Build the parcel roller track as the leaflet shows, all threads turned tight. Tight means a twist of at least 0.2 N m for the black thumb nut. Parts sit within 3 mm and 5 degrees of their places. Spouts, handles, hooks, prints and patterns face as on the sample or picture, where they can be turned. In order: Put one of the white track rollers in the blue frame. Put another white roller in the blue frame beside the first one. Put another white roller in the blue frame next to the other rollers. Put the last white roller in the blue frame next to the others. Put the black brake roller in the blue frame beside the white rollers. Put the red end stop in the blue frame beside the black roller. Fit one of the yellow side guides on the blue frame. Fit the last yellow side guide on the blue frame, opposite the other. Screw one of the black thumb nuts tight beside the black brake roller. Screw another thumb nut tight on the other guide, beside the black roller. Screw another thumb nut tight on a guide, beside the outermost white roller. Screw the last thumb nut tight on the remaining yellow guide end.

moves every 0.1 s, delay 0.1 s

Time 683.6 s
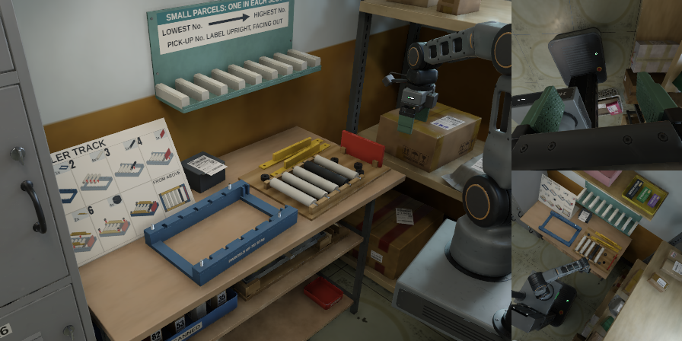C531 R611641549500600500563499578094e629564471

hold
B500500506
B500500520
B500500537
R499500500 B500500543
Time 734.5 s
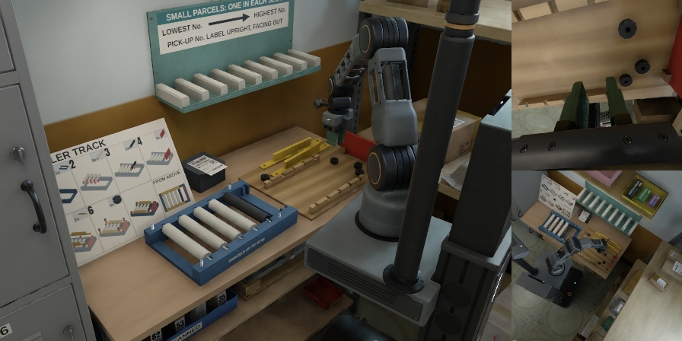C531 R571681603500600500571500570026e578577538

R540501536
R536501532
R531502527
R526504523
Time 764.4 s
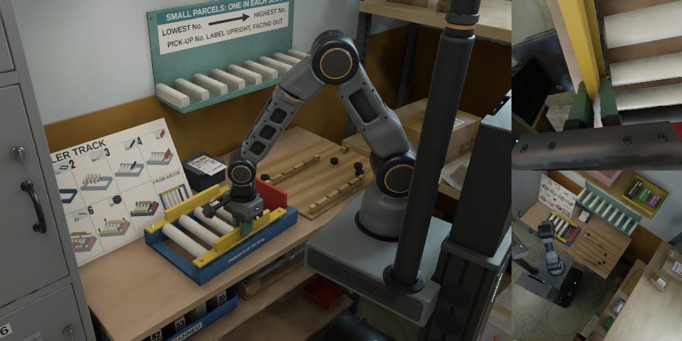C531 R492695498500600500428500569012e542576495

R500506500
R500503500
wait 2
R500500500500501500511
hold
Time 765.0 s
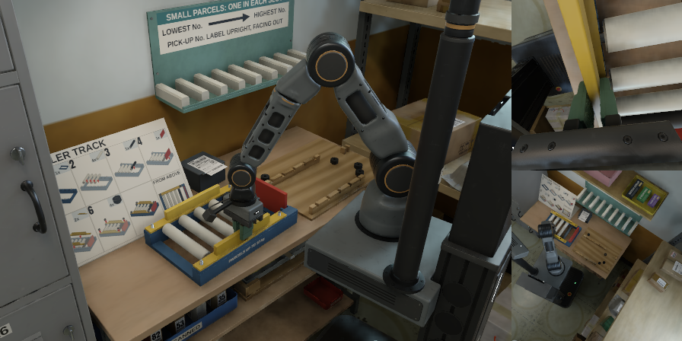C531 R492698498499600500428500569012e539577495

hold
hold
hold
hold
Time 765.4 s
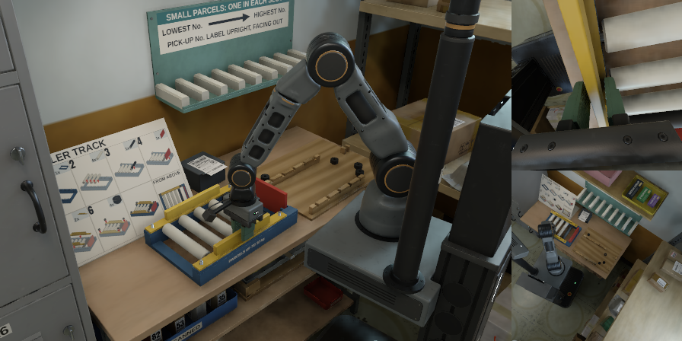C531 R492698498499600500428499570023e539577495

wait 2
R500492500
R500483501
R502472507500504500500
R503466516500509500517
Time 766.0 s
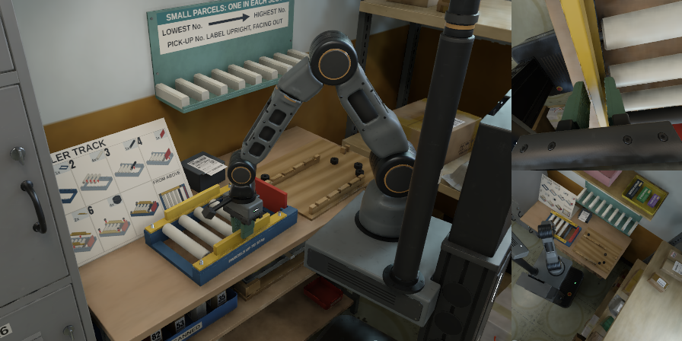C531 R492695499499600500428499570023e542576495

R506471532500518500500
R508483546500526500500
R510493553500531500500
R510498555500531499500
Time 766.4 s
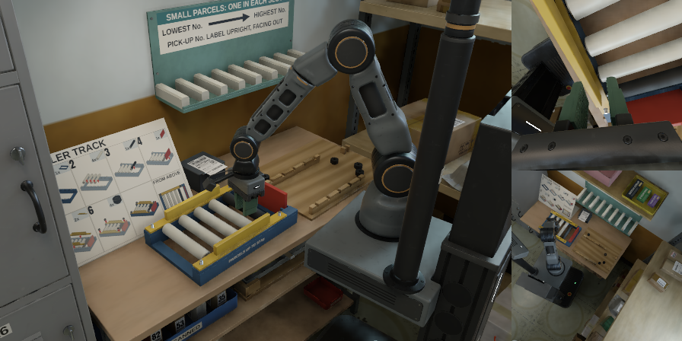C531 R494683511499600500447499585031e551571499

R510500555500531499500
R509501556501531500500
R510501556501532500500
R510500556501532500500
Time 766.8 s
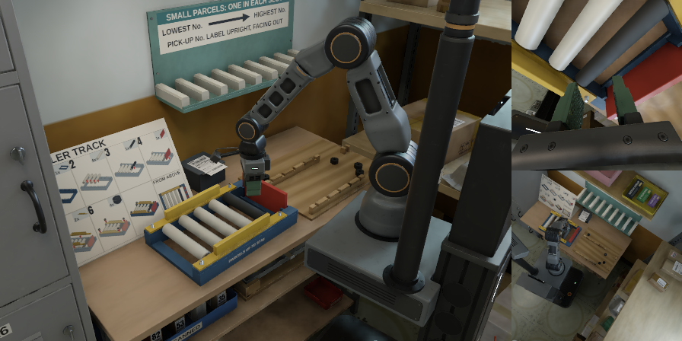C531 R499683533499600500489500599040e552571508

R510501555500532500500
R510501555500532500500
R510501556501531500500
R509501556501531499500
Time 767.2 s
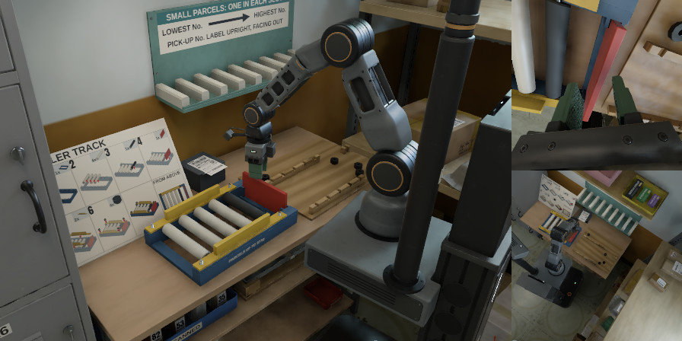C531 R503683556499600500535501594040e552574518

R509502553500530499500
R508505548500527500500
R507509541501523500500
R506514533501519500500
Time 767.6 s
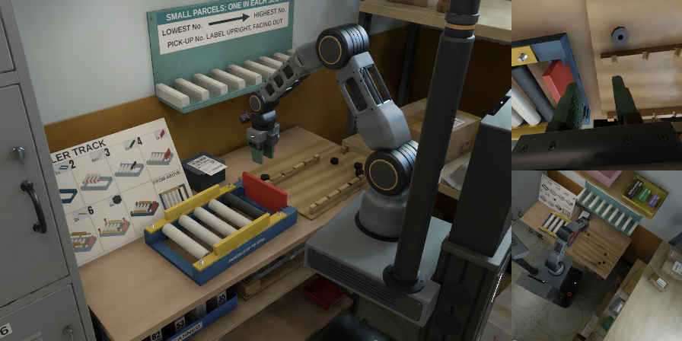C531 R507684578500600500570500571040e551580529

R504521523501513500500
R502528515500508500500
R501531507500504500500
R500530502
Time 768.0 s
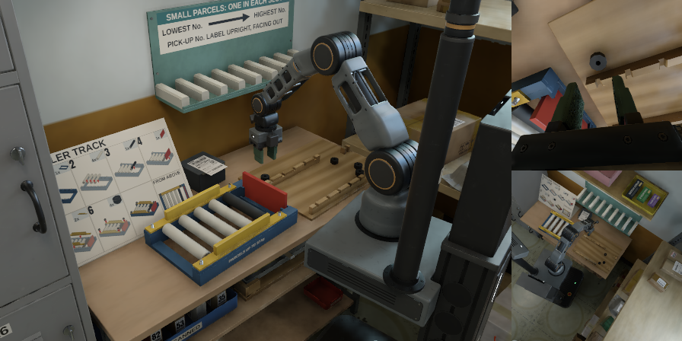C531 R509692589500600500584500555040e549587537

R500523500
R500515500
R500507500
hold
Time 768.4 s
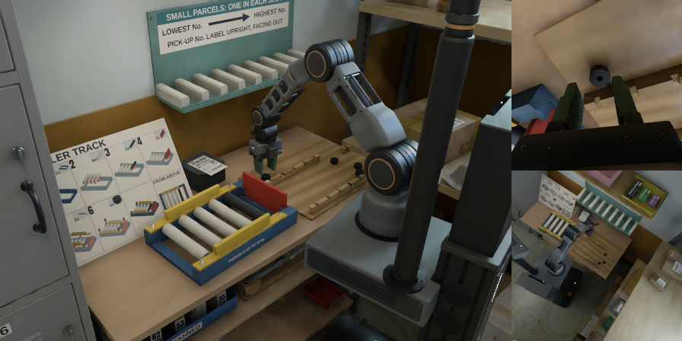C531 R510702589500600500584500554040e546592541

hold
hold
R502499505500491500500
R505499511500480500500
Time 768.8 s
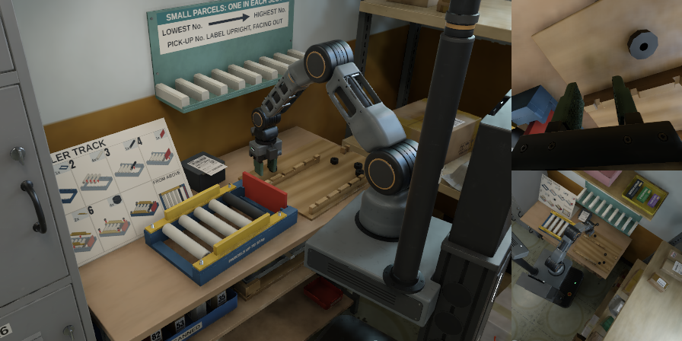C531 R510702589500600500584500554040e546593541

R508500518500469500500
R510500522500463500500
R510500522500461500500
R510500520501463500500
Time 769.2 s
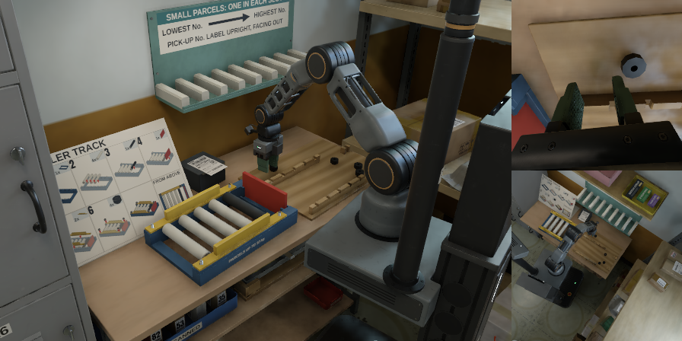C531 R512702596500600500557500582040e548595544

R507500515501471500500
R505500510500481500500
R502500505500491500500
hold
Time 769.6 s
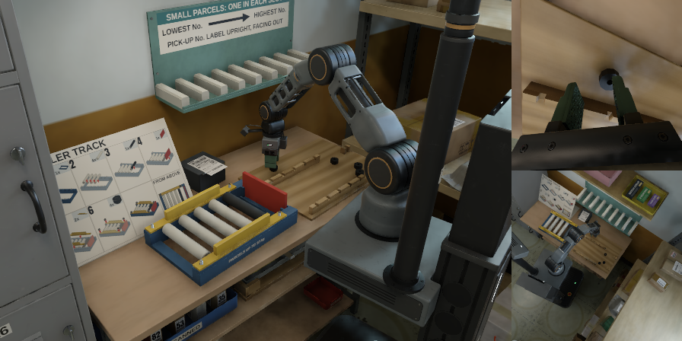C531 R516702602500600501518499598040e550597547

hold
R501502503500506500500
R502505505500513500500
R503507507500517500500
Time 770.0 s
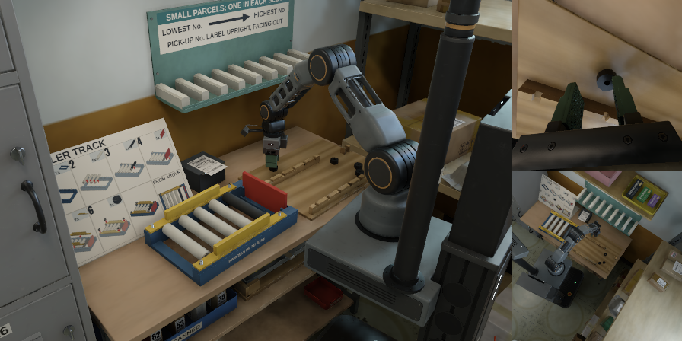C531 R516703603500600501518499598040e550597548

R503509507500517500500
R502511505500513500500
R501513503500508500493
R501511501500504500500
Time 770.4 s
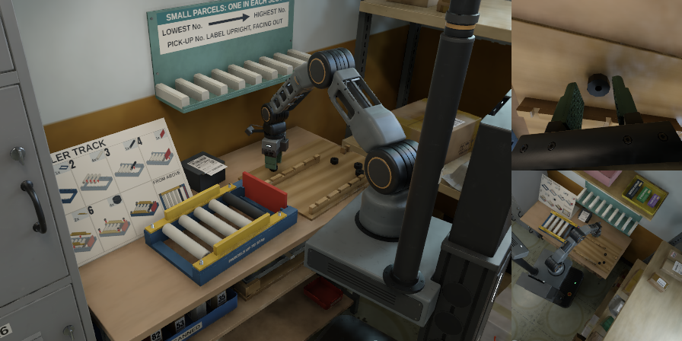C531 R517706606500600501540499592040e549600550

R501508501
hold
hold
R499499500500500500493
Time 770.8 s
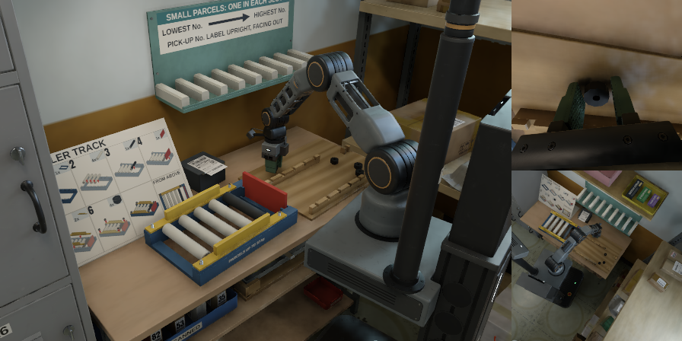C531 R518710606500600500543500590033e549603551

hold
R500500500500500500493
hold
R500500500500500500493
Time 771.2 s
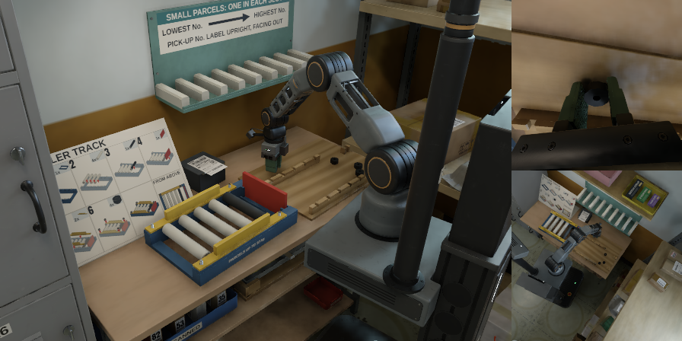C531 R517710606500600500543500590028e549603551

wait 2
R500492500
R500482500
R500468500
R500459499500499500500
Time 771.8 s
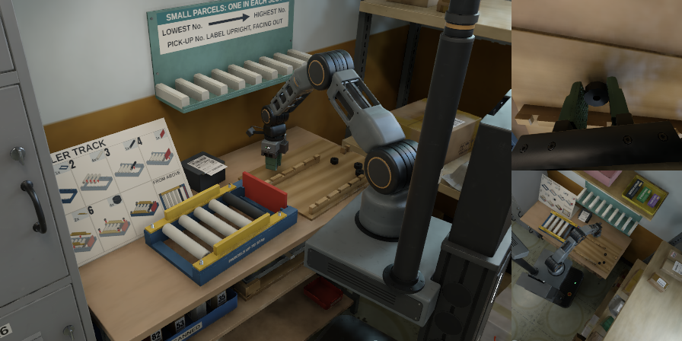C531 R517706606500600501543499590028e550601550

R500452496500496500500
R500451490500490500500
R501463477500476500500
R501479465500464500500
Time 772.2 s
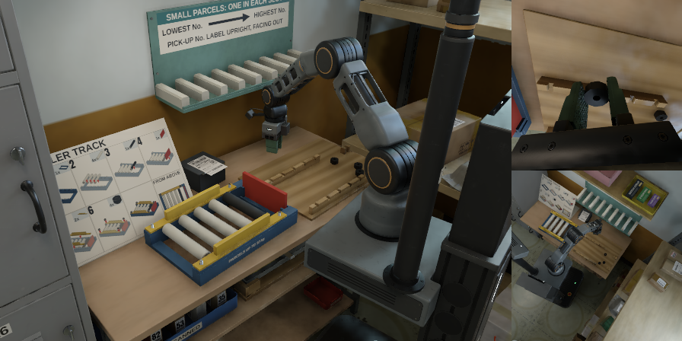C531 R517688604500600501537499593028e553590543

R501491458500458499500
R500496458499456499500
R501499458499456500500
R501500458500456500500
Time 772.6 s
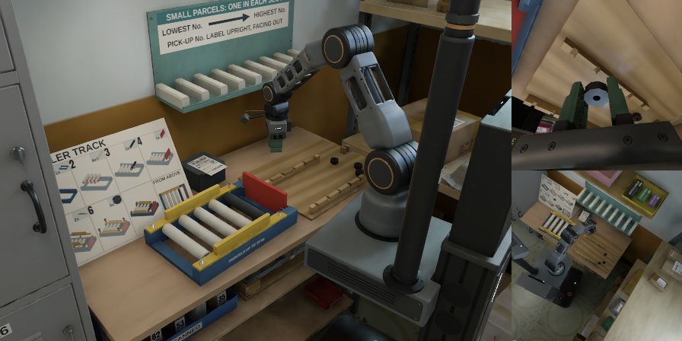C531 R517682588500600501481499598028e556580533

R501500458500456500500
R500500458500456500500
R500500458499456500500
R501500458500456500500
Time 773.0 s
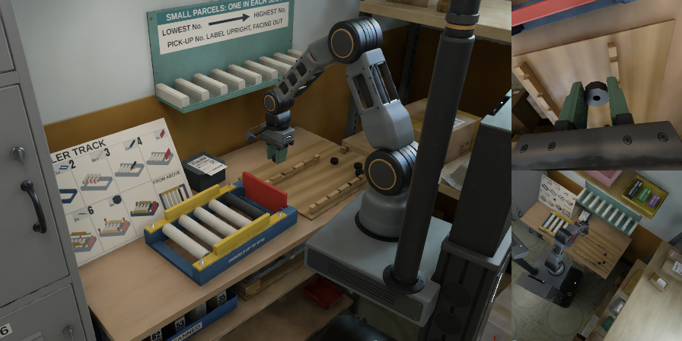C531 R517682571500600501426499567028e558574523

R501500458500456500500
R501500458500457500500
R501500458499457499500
R501500459500456500500
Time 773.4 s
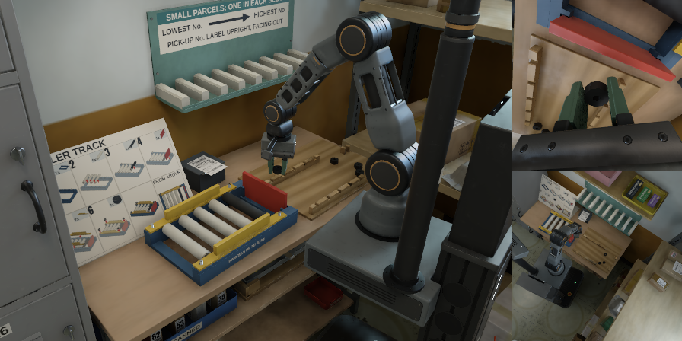C531 R518682553499600501401499510028e561570514

R501502459500456500500
R501504459500457500500
R500507463499461499500
R500512468499466500500
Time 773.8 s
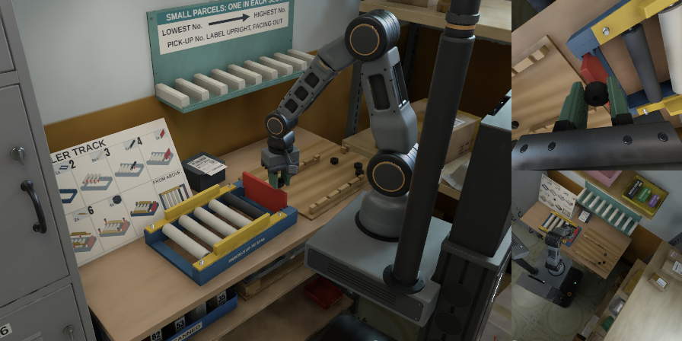C531 R518683536500600501414500450028e563567506

R500519476499475500500
R500523484500483500500
R500520492500492500500
R501514497
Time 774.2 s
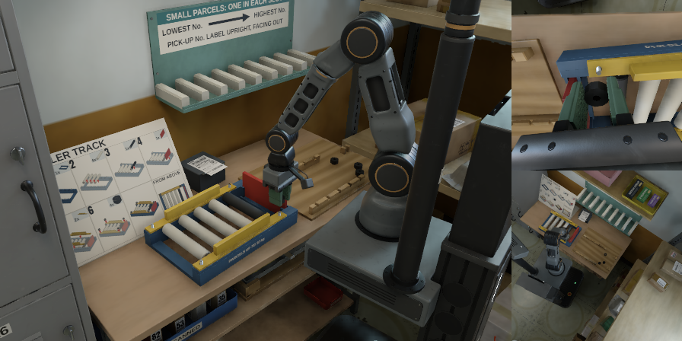C531 R518690525500600501439501421028e559568505

R501507500
R500502501500500500500
hold
R500500500
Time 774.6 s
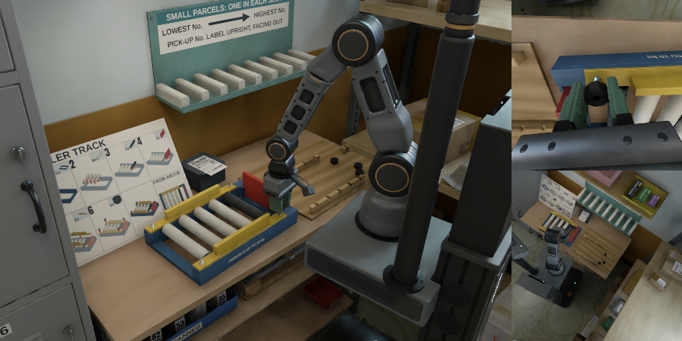C531 R518693524500600501441500419028e556570506

hold
R500503500500499500500
R500505500
R500506500
R499506500
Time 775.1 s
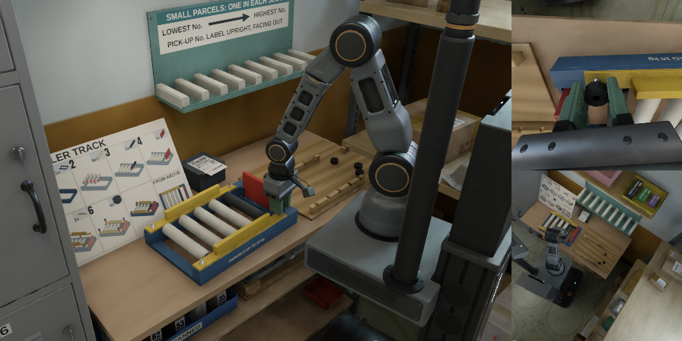C531 R518695524500600501442500419028e555570506

R500506500
R500506500
R500504500
hold
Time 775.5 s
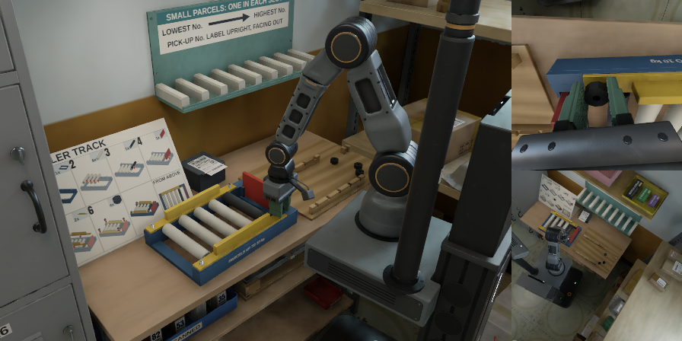C531 R518697524500600501442500419028e552571507

hold
R500503500500522500500
R500502500500545500500
R500502500500556500500
R500502500500558500500
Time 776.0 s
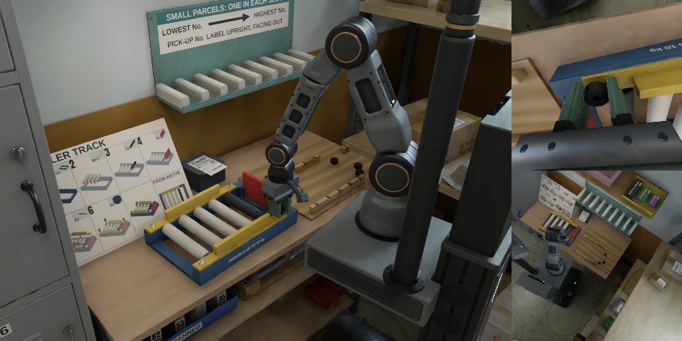C531 R518697524500600500420500439028e552571507

R500502500500558500500
R500502500500558500500
R500502500500558500500
R500502500500558500500
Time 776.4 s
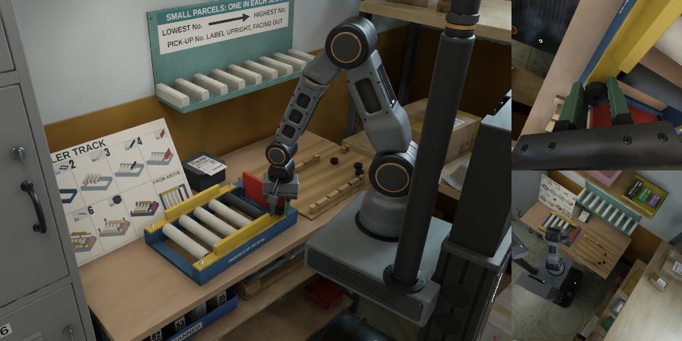C531 R518697524500600500401500517028e552571507

R500502500500558500500
R500502500500558500500
R500502500500558500500
R500502500500558500500
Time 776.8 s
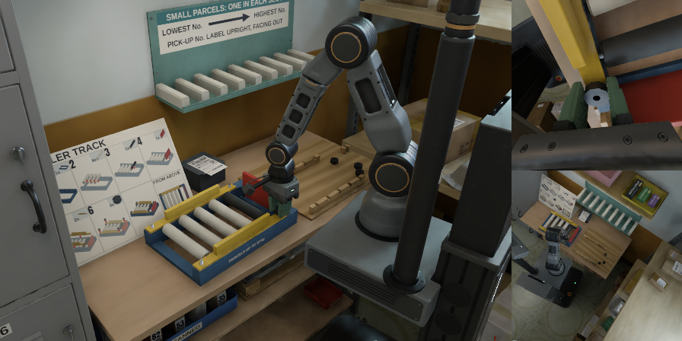C531 R518697524500600500446500584028e552571507

R500502500500558500500
R500502500500557500500
R500502500500558500500
R500502500500558500500
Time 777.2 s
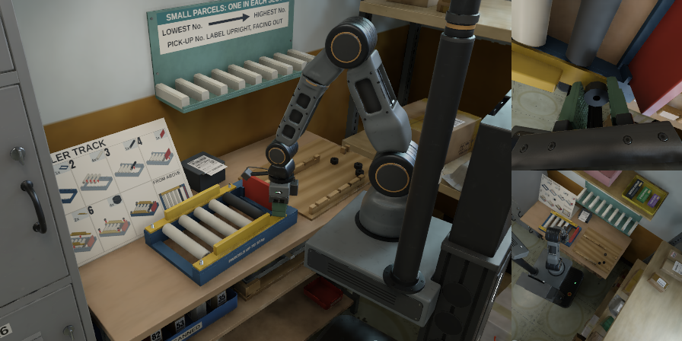C531 R518697524500600500524500597028e552571507

R500502500500558500500
R500501500500558500500
R500501500500558500500
R500501500500557500500
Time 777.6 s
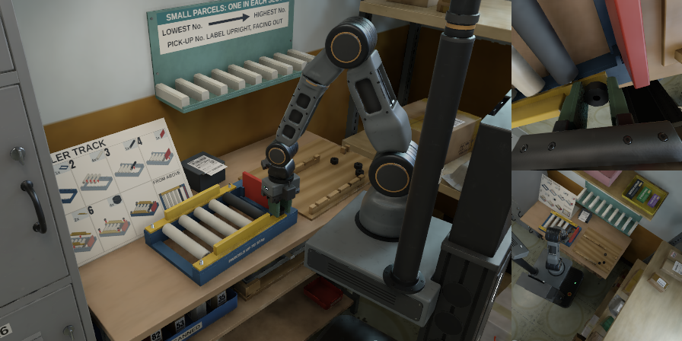C531 R518697524500600500588500548028e552571507

R500501500500557500500
R500501500500558500500
R500501500500558500500
R500501500500558500500
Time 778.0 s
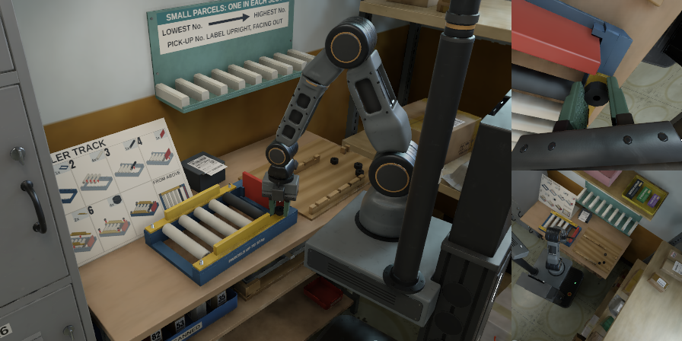C531 R518697524500600500595501469028e552571507

R500501500500558500500
R500501500500558500500
R500501500500558500500
R500501500500555500510
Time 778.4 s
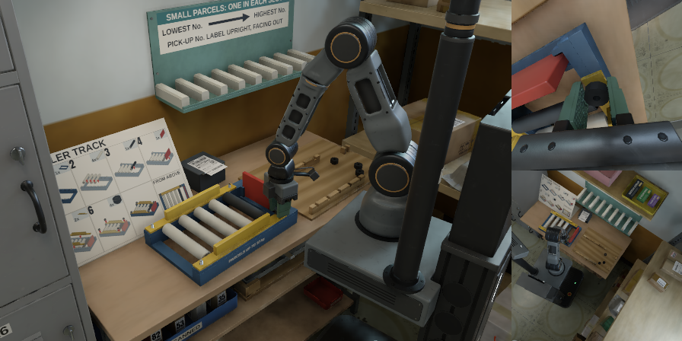C531 R518697524500600500542501409028e552571507

R500501500500542500508
R500501500500526500500
R500501500500512500500
hold
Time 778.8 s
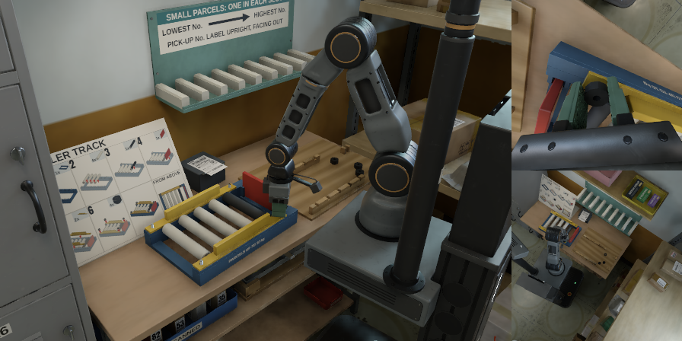C531 R518697524500600501483500401033e552571507

R500500500500501500500
hold
hold
hold
R500500500500478500500
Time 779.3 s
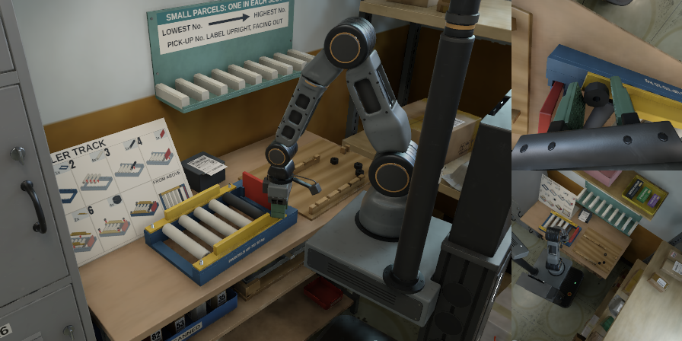C531 R518698524500600500479500402036e552571508

R500500500500455500500
R500499500500445500500
R500499500500445500500
R500500500500445500500
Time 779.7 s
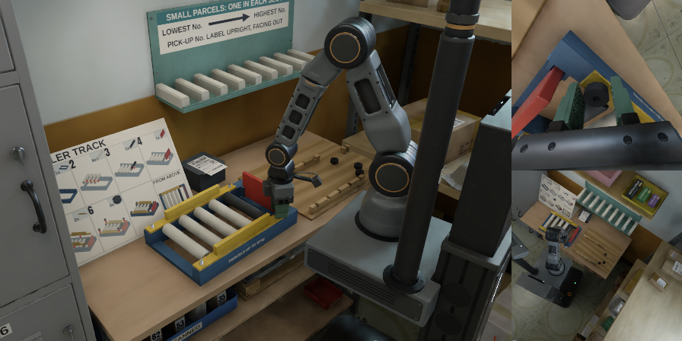C531 R518697524500600501529501404036e552571507

R500500500500445500500
R500500500500444500500
R500500500500444500500
R500500500500445500500
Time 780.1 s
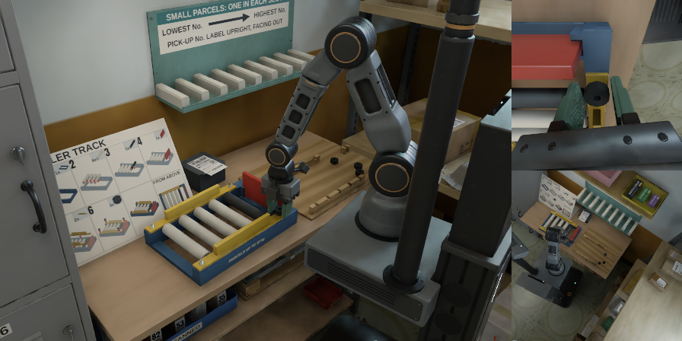C531 R518697524500600501589501454036e552571507

R500500501500445500500
R500500501500445500500
R500500500500444500500
R500500500500444500500
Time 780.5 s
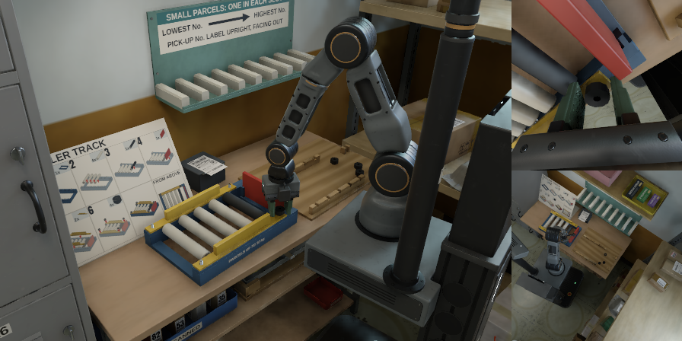C531 R518697524499600500595501531036e552571508

R500500500500445500500
R500500500500445500500
R500500500501444499500
R500500500501444500500
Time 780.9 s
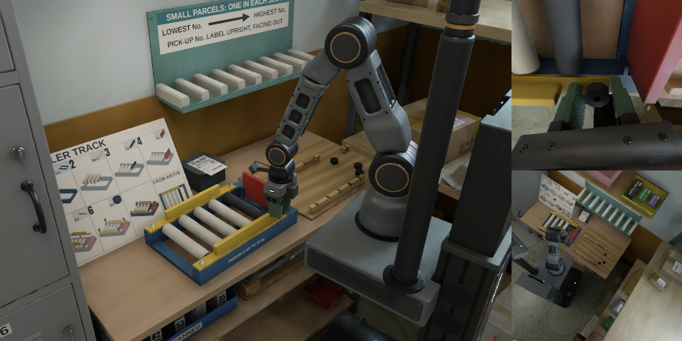C531 R518697524499600500544500590036e552571508

R500500500500445500500
R501500500500445500500
R500500500500445500500
R500500500500445500500
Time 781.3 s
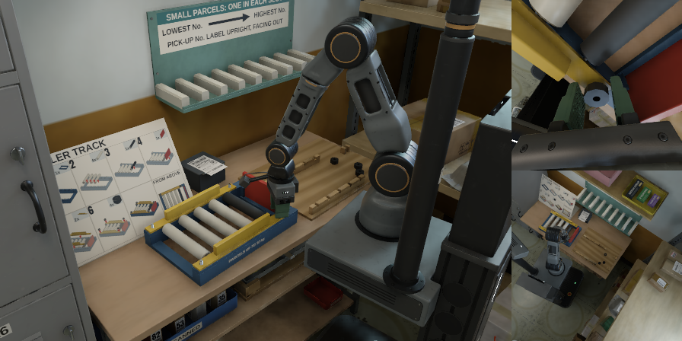C531 R518697524499600500466499594036e552571508

R500499500500445500500
R500499500500444500500
R500500500500444500500
R500500500501445500500
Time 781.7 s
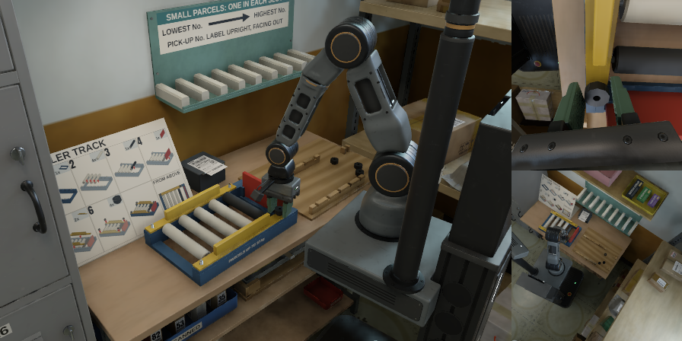C531 R518697524499600500409499542036e552571507

R500500500501445500500
R500500500500445500500
R500500500500447500493
R500500500500460500500
